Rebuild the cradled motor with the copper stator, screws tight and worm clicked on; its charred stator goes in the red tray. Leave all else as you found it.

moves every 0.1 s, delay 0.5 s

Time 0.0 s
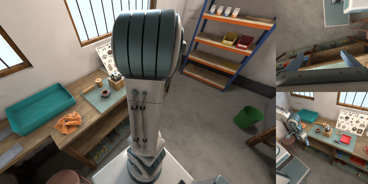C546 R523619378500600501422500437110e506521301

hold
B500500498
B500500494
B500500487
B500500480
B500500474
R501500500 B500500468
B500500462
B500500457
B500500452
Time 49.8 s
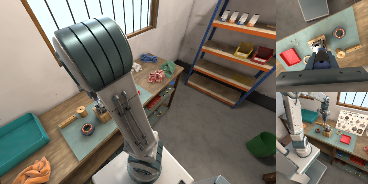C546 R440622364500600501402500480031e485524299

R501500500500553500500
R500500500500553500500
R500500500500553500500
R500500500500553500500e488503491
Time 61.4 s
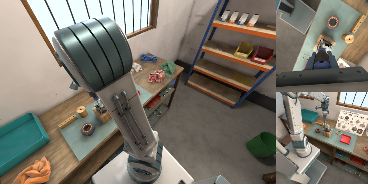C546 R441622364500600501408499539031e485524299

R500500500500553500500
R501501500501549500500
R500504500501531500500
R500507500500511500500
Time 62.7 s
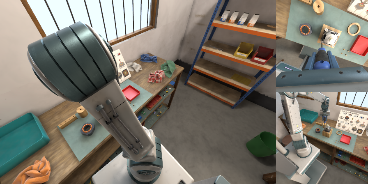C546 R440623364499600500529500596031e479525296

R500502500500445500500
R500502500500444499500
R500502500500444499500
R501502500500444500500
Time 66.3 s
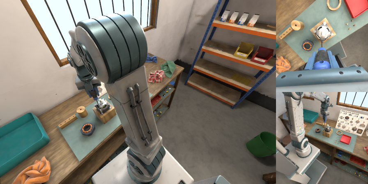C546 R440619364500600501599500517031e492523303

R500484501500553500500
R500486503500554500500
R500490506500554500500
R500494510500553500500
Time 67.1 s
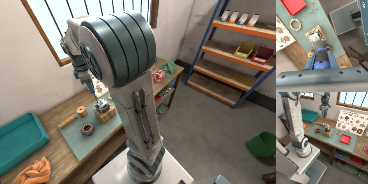C546 R440606365499600501516501401031e494522300

R499500516500554500500
R499499516500553500500
R500500517500553500500
R500500517501553500500
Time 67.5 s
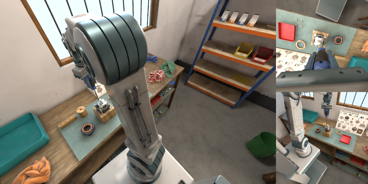C546 R440605372500600501440501420031e490523303

R499500517501553500500
R499500516500553500500
R499502514500554500500
R499505511501554500500
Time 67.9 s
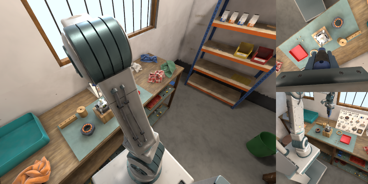C546 R440605379500600500401500488031e484525306

R500510507501553500500
R500513504500553501500e484507498
R500515501500553500500
R500516500500553500500
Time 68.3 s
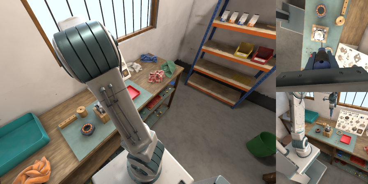C546 R439606386500600500423500563031e477528308

R500516500500553500500
R500516500500553500500
R500516500500551500500
R500515500500547500500
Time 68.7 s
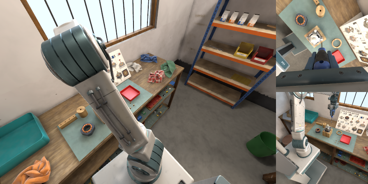C546 R439611388500600500492500600031e470531308

R501511500500535499500
R501506500500522499500
R500502500501511500500
hold
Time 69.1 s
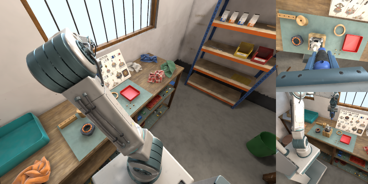C546 R439618388499600500565500576031e463534307

R500500500500500500500
hold
hold
R501502500
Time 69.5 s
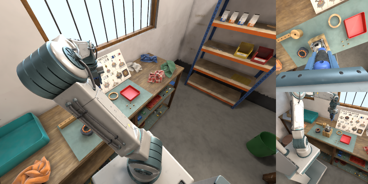C546 R439622388500600501589500546031e459537306

R501505500
R501508500
R500508500500496500500
R500505500500477500500
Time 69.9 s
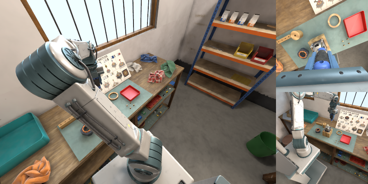C546 R439622388500600500589500546031e459537306

R500504500499457500500
R500504500499447500500
R501503500499445500500
R501503499500444500500
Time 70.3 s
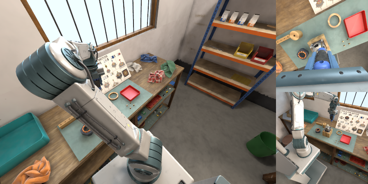C546 R439624388500600501586500552031e458537307

R501503500500444500500
R501503500499445499500
R501503500499449499500
R501503500500468499500
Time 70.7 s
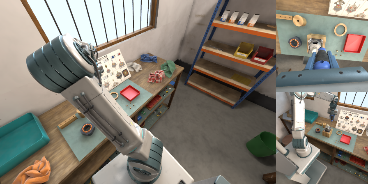C546 R439624388499600501534500594031e465534310

R501503500500488499500
hold
hold
R501503500500479499500
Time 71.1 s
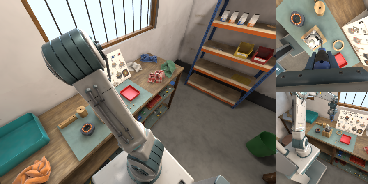C546 R439624388499600501450499587031e471532313

R500503499500458499500
R500503500500450499500
R501503500500449500500
R501503500499448500500e505499505
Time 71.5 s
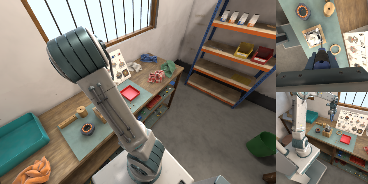C546 R439624388499600501446499584031e471532313

R501503500500448499500
R500503500500449499500
R501503501500449499500
R501503501500448500500
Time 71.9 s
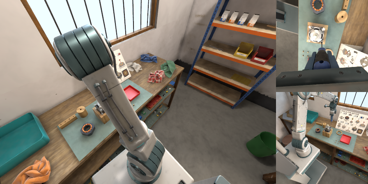C546 R439624388499600501405499531031e475531315

R501503501500448500500
R501503501500449499500
R500503501501449499500
R501502501501449500500
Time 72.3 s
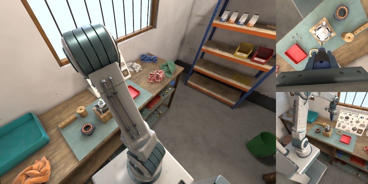C546 R439624388499600501410500456031e478530317

R501502501500449500500
R500502501500448500500
R500502501501448500500
R500502500501449500500
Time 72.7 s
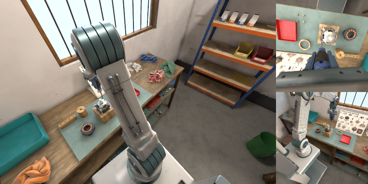C546 R439624388500600500466500406031e481530319

R500502501500449500500
R500502501500449500500
R500501501500452500500
R500498500500470501500
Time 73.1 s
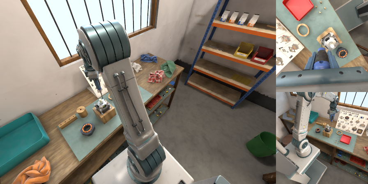C546 R439624388500600500542501409031e484530321

R500494500500492501500
R500494500500520500500e496499494
R501497501500542500500
R500499501500551500500
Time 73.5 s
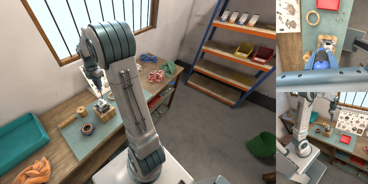C546 R439624388500600501594500467031e487530323

R501500500500553499500
R500500499500553499500
R499500499500552500500
R500500500500552500500
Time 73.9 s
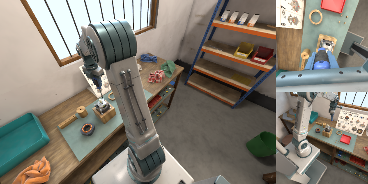C546 R439622388499600501581501442031e486529322

R501499500500553500500
R500499500500553500500
R500500500500553500500
R500500500500553500500
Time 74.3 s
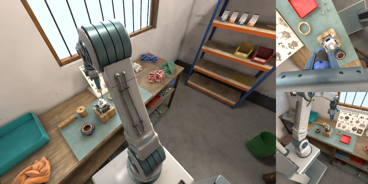C546 R440622388500600501515501401031e484529320

R500500500500553500500
R500500500500553500500
R500500500500553500500
R500499500500553500500
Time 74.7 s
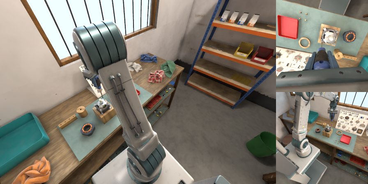C546 R440622388500600501440500420031e481530318

R499499500500553500500e489502493
R500500500500553500500
R499500500500552500500
R500500500500552500500
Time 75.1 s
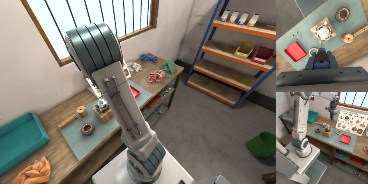C546 R440622388500600501401500488031e478530316

R500500500500553500500
R500500500500553500500
R500500500500553500500
R501500500500553500500
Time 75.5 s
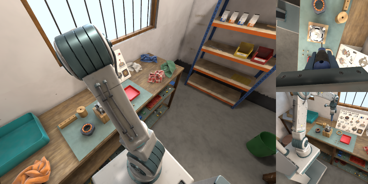C546 R439622388499600500422499563031e474531314

R500500500500549500500
R500503500500530499500
R500507500500511499500
R500506500
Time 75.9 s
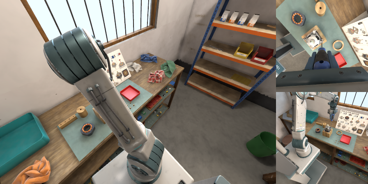C546 R439622388499600500501500600031e469532311

hold
hold
hold
R500502500500477500500
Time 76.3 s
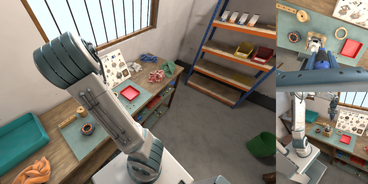C546 R439624388500600500537500593031e466534310

R500502499500455500500
R500502499500447500500
R500502499500446500500
R500502500499446500500
R501502500499446500500
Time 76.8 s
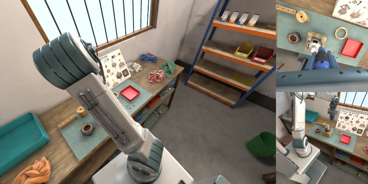C546 R439624388500600500534500594031e467533311

R501502500499446500500
R501502500500446500500
R501502500500445499500e505499504
R501502500500445499500
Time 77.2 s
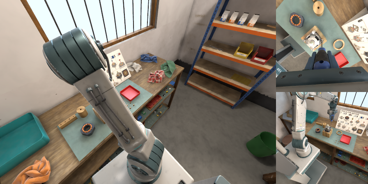C546 R439624388500600501449499586031e472532313

R501502500500446499500
R501502501500446500500
R501502501500446500500
R500502501500446500500
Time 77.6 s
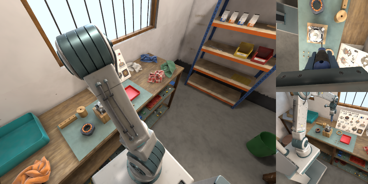C546 R439624388499600501406499533031e476531315

R500502501501446500500
R500502500501445500500
R500502501501445500500
R500502501500446500500
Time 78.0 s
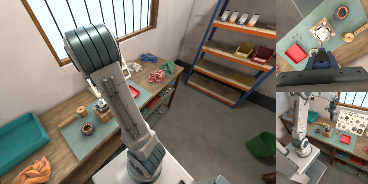C546 R439624388499600500416500446031e479530318

R500502501500446500500
R500502501500446500500
R500502501500446501500
R500502501500446501500
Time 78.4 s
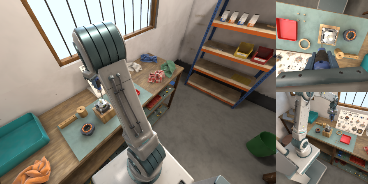C546 R439624388500600501471501404031e482530320

R500502500501446501500
R500501500501449500500
R499498500500468500500
R500494501500492500500
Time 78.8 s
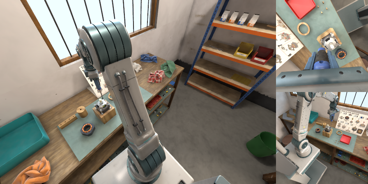C546 R439624388500600500548500412031e485530322

R500494501500520501500
R501497500500542501500
R500499500500551500500e491499493
R500500500500552499500
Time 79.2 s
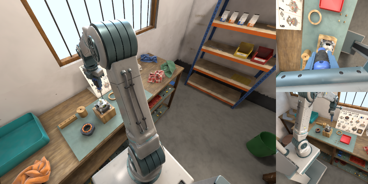C546 R439623388500600501595500468031e488530324

R500500500500552499500
R501500500500553500500
R501499500500553500500
R500499500500553500500
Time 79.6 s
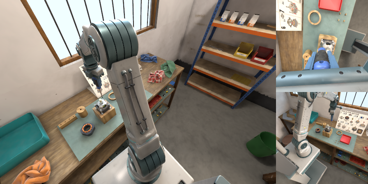C546 R439622388499600501575501434031e486529322

R500500500500553500500
R500500500500553500500
R500500500500552500500
R500500500500552500500
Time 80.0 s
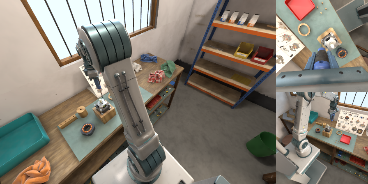C546 R440622388500600501506501400031e483530319

R500500500500553500500
R500499499500553500500
R500499499500553500500
R500500500500553500500
